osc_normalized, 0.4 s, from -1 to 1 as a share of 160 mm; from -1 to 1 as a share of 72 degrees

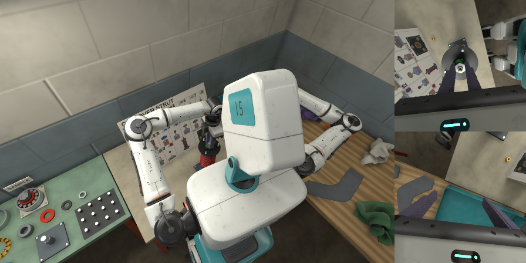R 361 -394 1028, 0 0 -100, 91 42 0, 128. L 362 -63 1042, 0 0 -100, -100 3 0, 25. Base. Camera -102 238 1856, 54 -27 -80, -42 -91 2

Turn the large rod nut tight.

[0.000, 0.000, 0.000, 0.000, 0.000, 0.000, -1.00, 0.000, 0.000, 0.000, 0.000, 0.000, -0.693, 0.78, 0.000, 0.000, 0.000]
